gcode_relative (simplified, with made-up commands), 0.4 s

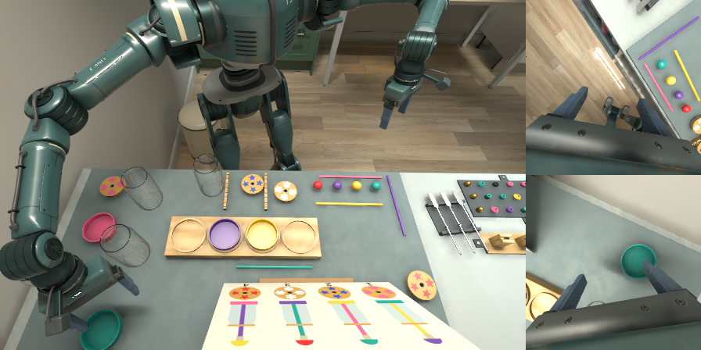R 524 -569 109, 31 6 -95, 19 -98 0, 100. L 392 292 164, 17 5 -98, 26 -97 0, 88. Base. Camera 718 -321 726, -47 26 -84, 45 89 2

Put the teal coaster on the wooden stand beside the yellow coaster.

T1 G91 G1 X11.0 Y-48.2 Z-39.0 A0.4 B-1.3 C-6.3 S102.7
